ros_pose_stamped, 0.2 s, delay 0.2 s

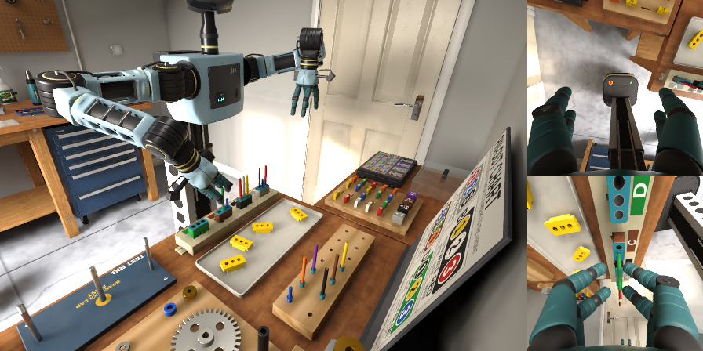R 349 -370 119, 13 56 -82, -98 22 0, 21, tips 19 -18 131, 19 18 131, -19 18 130, -19 -14 128. L 408 68 261, 0 0 -100, 0 -100 0, 112, tips 19 66 131, 19 -66 131, -19 -66 131, -19 66 131. Base. Camera 738 -850 482, -42 78 -46, 88 48 2
right_pose: {position: {x: 0.3490, y: -0.3696, z: 0.1195}, orientation: {x: -0.596, y: 0.745, z: 0.188, w: 0.235}}
right_gripper: {position: 0.0206}
right_thumb: {thumb_x: 0.0186, thumb_y: -0.0185, thumb_z: 0.1309}
right_index: {index_x: 0.0186, index_y: 0.0183, index_z: 0.1309}
right_middle: {middle_x: -0.0186, middle_y: 0.0181, middle_z: 0.1305}
right_ring: {ring_x: -0.0186, ring_y: -0.0140, ring_z: 0.1280}
left_pose: {position: {x: 0.4077, y: 0.0685, z: 0.2609}, orientation: {x: -1.000, y: 0.000, z: 0.001, w: 0.001}}
left_gripper: {position: 0.1117}
left_thumb: {thumb_x: 0.0185, thumb_y: 0.0661, thumb_z: 0.1310}
left_index: {index_x: 0.0186, index_y: -0.0661, index_z: 0.1310}
left_middle: {middle_x: -0.0186, middle_y: -0.0661, middle_z: 0.1310}
left_ring: {ring_x: -0.0186, ring_y: 0.0661, ring_z: 0.1310}
base: {forward: 0.0000, left: 0.0000, turn_left: 0.000}

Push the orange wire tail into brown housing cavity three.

right_pose: {position: {x: 0.4648, y: -0.4054, z: 0.1507}, orientation: {x: -0.364, y: 0.881, z: 0.116, w: 0.277}}
right_gripper: {position: 0.0212}
right_thumb: {thumb_x: 0.0186, thumb_y: -0.0187, thumb_z: 0.1308}
right_index: {index_x: 0.0186, index_y: 0.0187, index_z: 0.1308}
right_middle: {middle_x: -0.0186, middle_y: 0.0205, middle_z: 0.1311}
right_ring: {ring_x: -0.0186, ring_y: -0.0189, ring_z: 0.1311}
left_pose: {position: {x: 0.4075, y: 0.0684, z: 0.2615}, orientation: {x: -1.000, y: 0.000, z: 0.001, w: 0.001}}
base: {forward: 0.0001, left: 0.0000, turn_left: 0.000}
